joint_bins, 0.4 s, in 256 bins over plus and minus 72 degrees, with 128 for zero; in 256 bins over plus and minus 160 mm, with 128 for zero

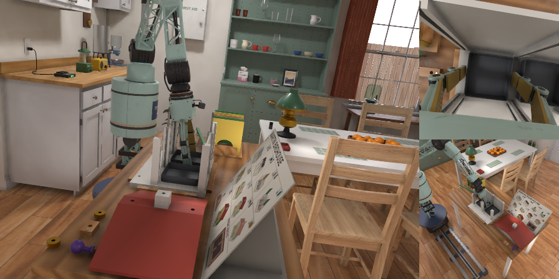R joints 66 55 88 23 33 -84, 469 -801 43, 23 -1 -97, -1 -100 0, 137. Torso joints 163. Base. Camera 594 -2062 496, -4 96 -28, 99 8 11

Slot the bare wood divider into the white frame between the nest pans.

128 126 128 127 129 129 206 128 128 128 128
